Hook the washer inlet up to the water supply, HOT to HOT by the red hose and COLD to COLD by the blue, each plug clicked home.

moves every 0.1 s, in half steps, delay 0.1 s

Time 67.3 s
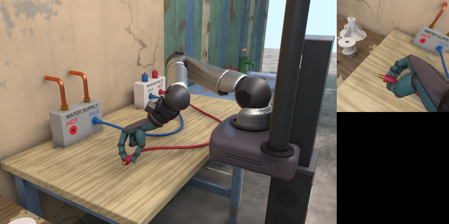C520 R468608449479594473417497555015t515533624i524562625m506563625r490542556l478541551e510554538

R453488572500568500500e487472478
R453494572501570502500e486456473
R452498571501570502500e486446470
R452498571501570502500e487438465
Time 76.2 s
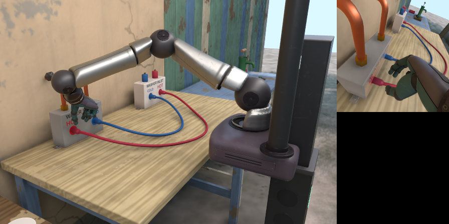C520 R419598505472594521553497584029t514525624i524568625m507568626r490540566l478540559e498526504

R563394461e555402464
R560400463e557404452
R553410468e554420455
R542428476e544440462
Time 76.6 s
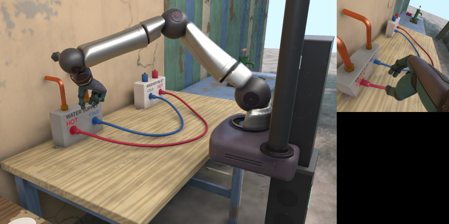C520 R429580499472594521553497584029t514525624i524568625m507568626r490540566l478540559e508509497

R532448483e533458470
R520470491e519474479
R510484498
hold
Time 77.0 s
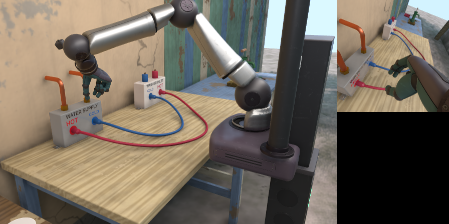C520 R433574496472594521554497584029t514525624i524568625m507568626r490540566l478540559e513504493

hold
R503498500
hold
hold
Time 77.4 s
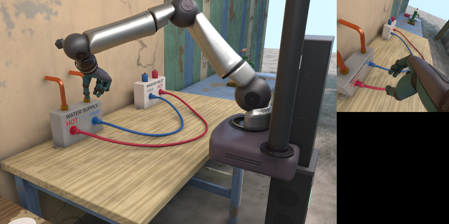C520 R433573496473594521554497584029t514525624i524568625m507568626r490540566l478540559e513504493

hold
hold
hold
hold
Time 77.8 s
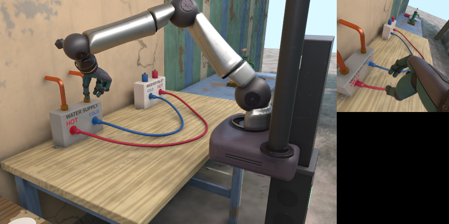C520 R433574496473594521554497584029t514525624i524568625m507568626r490540566l478540559e513504493

done
